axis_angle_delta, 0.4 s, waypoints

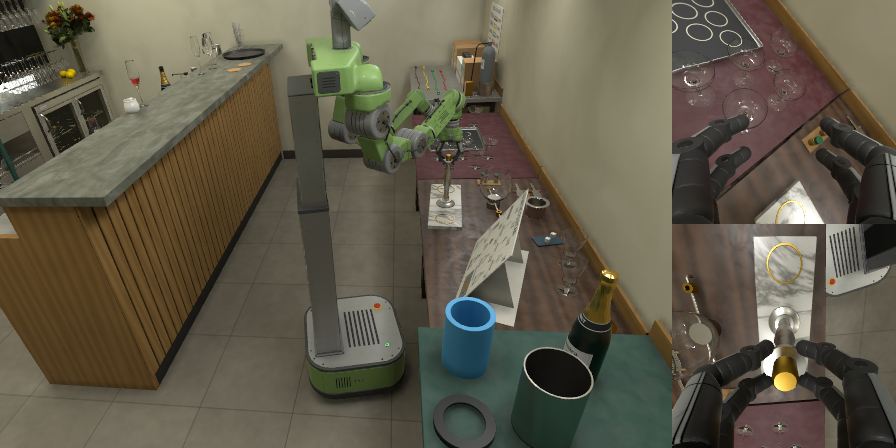R 476 173 234, 0 0 -100, -96 28 0, 21, tips 19 -17 146, 18 20 145, -18 21 145, -18 -19 146. L 565 478 252, 68 18 -71, 56 -75 35, 70, tips 18 43 147, 18 -43 147, -18 -43 147, -18 43 147. Base. Camera -112 -1488 1022, 4 85 -53, 99 -10 -7

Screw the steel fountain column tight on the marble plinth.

right position: 0.1 0.1 0.1; rotation: 0.00 0.00 -1.00 49.5; gripper: 0.6; thumb: -0.1 1.7 -0.7; index: 0.0 -2.6 -1.2; middle: 0.0 -2.6 -1.1; ring: 0.0 2.7 -1.2
left position: 0.0 0.0 0.0; rotation: -1.00 -0.06 0.06 0.1; gripper: 7.1; thumb: 0.0 0.1 0.0; index: 0.0 0.0 0.0; middle: 0.0 0.0 0.0; ring: 0.0 0.0 0.0
base: 0.0 0.0 0.0
